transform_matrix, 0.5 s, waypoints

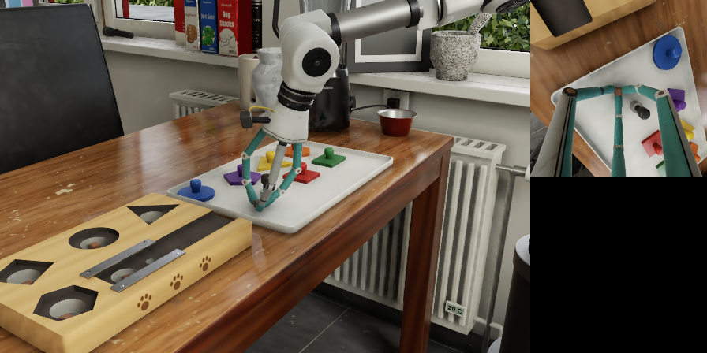R 536 -182 18, 32 4 -95, 57 -81 16, 11, tips 0 -14 198, 10 7 199, -8 5 198. Base. Camera -46 581 430, 56 -75 -35, -80 -60 0
matrix: 0.760 0.566 0.321 0.536 0.586 -0.809 0.039 -0.182 0.282 0.159 -0.946 0.018; gripper: 0.011; thumb: 0.000 -0.014 0.198; index: 0.010 0.007 0.199; middle: -0.008 0.005 0.198
base: 0.000 0.000 0.000

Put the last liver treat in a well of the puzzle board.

matrix: 0.763 0.558 0.326 0.550 0.577 -0.816 0.046 -0.154 0.291 0.153 -0.944 0.075; gripper: 0.000; thumb: 0.000 -0.007 0.197; index: 0.001 0.000 0.196; middle: -0.003 0.002 0.196
